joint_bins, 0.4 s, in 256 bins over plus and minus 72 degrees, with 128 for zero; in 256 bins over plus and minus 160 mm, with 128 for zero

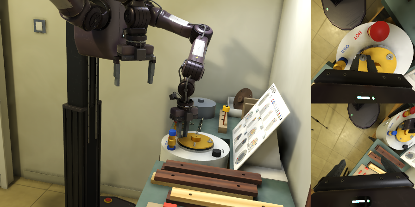R joints 161 66 -146 140 -80 24 -172, 323 -280 1158, 0 -1 -100, 58 82 -1, 110. L joints 75 13 -108 88 -68 -14 128, 405 12 877, 0 0 -100, 59 81 0, 22. Torso joints 854. Base. Camera 833 -1193 1430, -40 86 -31, 90 44 6

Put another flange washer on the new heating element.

128 128 128 128 128 128 128 255 127 128 128 127 129 128 127 87 128 128 128 128
